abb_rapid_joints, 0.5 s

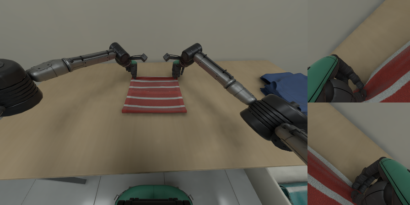R joints 79 22 -55 64 41 -66 29, 737 -133 821, 3 1 -100, 100 8 3, 1, tips 17 41 122, 21 57 125, 4 58 124, -12 54 122, -27 56 109. L joints 102 25 -98 62 68 -51 42, 738 119 820, 2 0 -100, -99 10 -2, 0, tips 16 -39 123, 16 -55 124, 7 -45 62, -10 -43 56, -22 -42 51. Torso joints 160. Base. Head 0 35. Camera 189 0 1197, 66 0 -75, 0 -100 0
T_ROB_R: MoveAbsJ [79.1,21.9,-54.8,63.6,40.6,-66.1,28.9], vmax, fine, tool0;
T_ROB_R: g_MoveTo 1.2;
T_ROB_R: Set_thumb [16.7,41.3,122.1];
T_ROB_R: Set_index [21.0,57.3,125.2];
T_ROB_R: Set_middle [4.1,57.6,124.4];
T_ROB_R: Set_ring [-12.4,54.0,121.6];
T_ROB_R: Set_little [-27.4,56.0,109.2];
T_ROB_L: MoveAbsJ [102.0,25.1,-97.6,62.4,67.9,-50.6,41.7], vmax, fine, tool0;
T_ROB_L: g_MoveTo 0.0;
T_ROB_L: Set_thumb [15.7,-39.3,123.0];
T_ROB_L: Set_index [16.3,-55.2,123.9];
T_ROB_L: Set_middle [6.6,-44.9,62.5];
T_ROB_L: Set_ring [-9.7,-42.7,55.9];
T_ROB_L: Set_little [-21.9,-41.8,51.1];
Set_torso [160.4];
Set_base [0.0,0.0,0.0];
Set_head [0.0,35.1];

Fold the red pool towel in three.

T_ROB_R: MoveAbsJ [79.9,22.9,-54.0,66.4,41.0,-68.6,29.2], vmax, fine, tool0;
T_ROB_R: g_MoveTo 0.0;
T_ROB_R: Set_thumb [16.6,51.0,118.3];
T_ROB_R: Set_index [20.1,48.4,122.2];
T_ROB_R: Set_middle [4.5,53.4,123.5];
T_ROB_R: Set_ring [-12.4,53.0,121.6];
T_ROB_R: Set_little [-27.4,55.0,109.2];
T_ROB_L: MoveAbsJ [103.7,26.7,-96.7,65.4,67.6,-52.6,42.5], vmax, fine, tool0;
T_ROB_L: Set_thumb [16.7,-52.1,117.9];
T_ROB_L: Set_index [18.3,-43.6,119.7];
T_ROB_L: Set_middle [6.5,-44.7,62.7];
T_ROB_L: Set_ring [-9.8,-43.0,55.7];
T_ROB_L: Set_little [-21.3,-41.0,51.7];
